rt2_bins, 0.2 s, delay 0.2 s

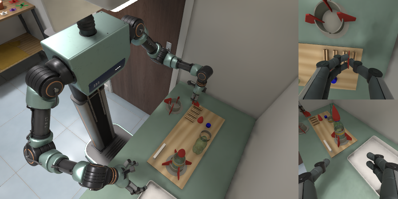R 481 -212 218, 39 55 -74, 82 -58 0, 90, tips 0 -54 145, 12 53 147, -12 53 147. L 447 421 108, 0 -1 -100, -2 100 -1, 0, tips 0 8 144, 12 -6 146, -12 -6 146. Base. Camera 633 -385 1060, -35 51 -79, 80 61 3

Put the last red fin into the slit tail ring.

0 128 128 128 128 128 128 72 128 128 128 128 128 128 128 128 128 113 112 131 126 127 135 255 128 128 128 128 128 128 128 128 128 128 128 128
